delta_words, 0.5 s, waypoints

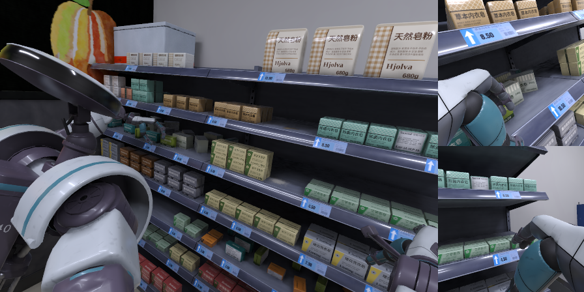R 473 336 459, 21 63 75, 86 -49 17, 119, tips 21 -14 152, 30 130 154, 6 130 154. L -325 326 1229, 50 86 -5, -77 42 -48, 51, tips 21 -22 153, 30 -93 155, 6 -93 155. Base. Camera 1501, 3 26 96, 100 -10 0

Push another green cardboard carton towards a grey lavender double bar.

R right 0t500500500i500500500m500500500 L right 178 down 4 near 75 tipnear 2 ccw 26 tipleft 3 open 1t500500500i500500500m500500500 B500500500
